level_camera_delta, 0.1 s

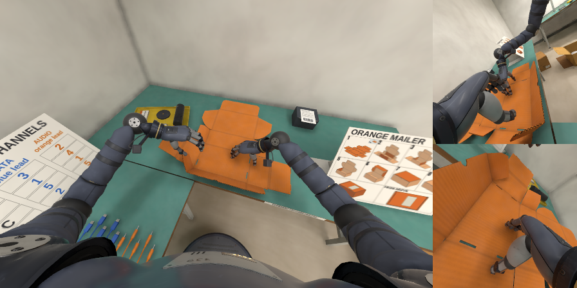R 136 616 388, -2 100 3, -92 -3 39, 96, tips 14 -11 123, 21 104 125, 4 106 126, -12 107 122, -28 104 102. L -95 471 341, 41 91 -4, -91 40 -8, 57, tips 16 -11 124, 21 -83 125, 4 -83 126, -12 -84 122, -28 -86 109. Base. Head 5 52. Camera 631, 0 78 62, 100 0 0

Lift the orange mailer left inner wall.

R500508500498499499500t499503501i501502499m500504500r500500500l500500500 L523505510503501516503t499501500i500499500m500499500r500500500l500500500 B500500500
